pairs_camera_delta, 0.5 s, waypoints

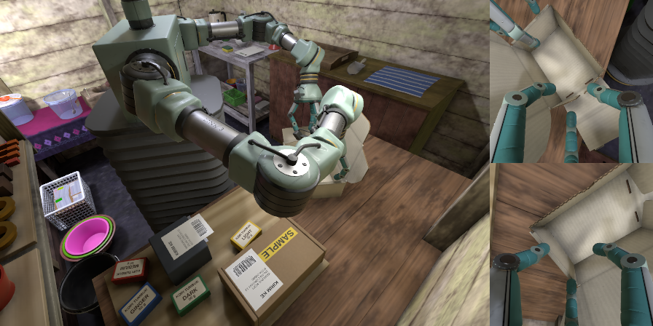R 237 25 710, 6 66 75, 85 -43 31, 76, tips 0 -46 147, 39 23 147, -40 23 147. L 223 -128 831, 2 96 26, -99 -1 13, 56, tips 0 36 147, 31 -18 147, -31 -18 147. Base. Camera 1435, -6 -73 -68

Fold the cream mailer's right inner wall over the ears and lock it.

R: position x=+0 y=-1 z=+0 rotation rx=+0.1 ry=-0.1 rz=+0.1 grip=+1 thumb thumb_x=+0 thumb_y=+0 thumb_z=+0 index index_x=+0 index_y=+0 index_z=+0 middle middle_x=+0 middle_y=+0 middle_z=+0 | L: position x=+0 y=-61 z=+54 rotation rx=+6.9 ry=+17.7 rz=+3.8 grip=+18 thumb thumb_x=+0 thumb_y=+11 thumb_z=+0 index index_x=+10 index_y=-5 index_z=+0 middle middle_x=-10 middle_y=-5 middle_z=+0 | base forward=+0 left=+0 turn_left=+0.0
